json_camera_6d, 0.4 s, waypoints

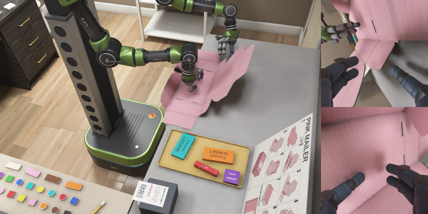R 179 -124 1516, 37 16 91, 37 -93 1, 35, tips 0 -25 144, 12 28 146, -12 28 146. L 333 -262 1583, -28 92 -28, 59 40 70, 53, tips 0 35 146, 12 -35 147, -12 -34 147. Base. Camera 1096, -9 -66 -75
{"right": {"position": [0.179, -0.124, 1.516], "rotation": [-0.849, -0.338, 0.406, 0.374, -0.927, 0.011], "gripper": 0.035, "thumb": [0.000, -0.025, 0.144], "index": [0.012, 0.028, 0.146], "middle": [-0.012, 0.028, 0.146]}, "left": {"position": [0.333, -0.262, 1.583], "rotation": [-0.755, -0.031, 0.655, 0.591, 0.400, 0.700], "gripper": 0.053, "thumb": [0.000, 0.035, 0.146], "index": [0.012, -0.035, 0.147], "middle": [-0.012, -0.034, 0.147]}, "base": [0.000, 0.000, 0.000]}

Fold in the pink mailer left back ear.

{"right": {"position": [0.177, -0.114, 1.526], "rotation": [-0.850, -0.341, 0.401, 0.375, -0.927, 0.008], "gripper": 0.072, "thumb": [0.000, -0.061, 0.145], "index": [0.012, 0.028, 0.146], "middle": [-0.012, 0.028, 0.146]}, "left": {"position": [0.323, -0.227, 1.565], "rotation": [-0.746, -0.033, 0.665, 0.601, 0.397, 0.694], "gripper": 0.052, "thumb": [0.000, 0.036, 0.146], "index": [0.012, -0.035, 0.147], "middle": [-0.012, -0.034, 0.147]}, "base": [0.000, 0.000, 0.000]}
